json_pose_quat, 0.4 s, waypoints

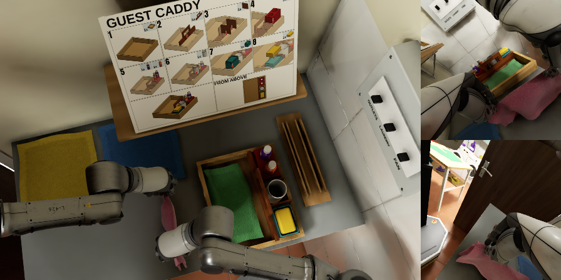R 474 18 993, -2 3 -100, -36 93 4, 0, tips 18 47 132, 24 63 136, 7 60 135, -11 55 132. L 635 79 992, 1 -2 -100, -36 93 -2, 0, tips 19 -49 132, 26 -63 136, 6 -63 136, -11 -57 132. Base. Camera 415 -76 2083, 34 3 -94, 11 -99 1
{"right": {"position": [0.474, 0.018, 0.993], "rotation": [0.006, 0.183, -0.983, -0.018], "gripper": 0.000, "thumb": [0.018, 0.047, 0.132], "index": [0.024, 0.063, 0.136], "middle": [0.007, 0.060, 0.135], "ring": [-0.011, 0.055, 0.132]}, "left": {"position": [0.635, 0.079, 0.992], "rotation": [0.001, -0.182, 0.983, -0.010], "gripper": 0.000, "thumb": [0.019, -0.049, 0.132], "index": [0.026, -0.063, 0.136], "middle": [0.006, -0.063, 0.136], "ring": [-0.011, -0.057, 0.132]}, "base": [0.000, 0.000, 0.000]}

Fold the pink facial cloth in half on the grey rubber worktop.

{"right": {"position": [0.472, 0.018, 0.986], "thumb": [0.020, 0.068, 0.122], "index": [0.022, 0.045, 0.129], "middle": [0.006, 0.052, 0.131]}, "left": {"position": [0.637, 0.081, 0.985], "thumb": [0.021, -0.069, 0.122], "index": [0.023, -0.046, 0.129], "middle": [0.006, -0.055, 0.132]}}
